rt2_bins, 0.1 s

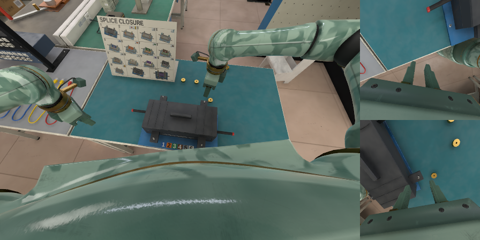R 436 -168 170, 1 1 -100, 90 -43 0, 49. L 331 329 184, 1 -1 -100, -77 -64 0, 24. Base. Camera 104 -6 615, 40 -4 -92, -10 -99 0

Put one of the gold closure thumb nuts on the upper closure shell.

0 136 117 124 128 129 124 142 128 128 128 128 128 128 199 128 128 128
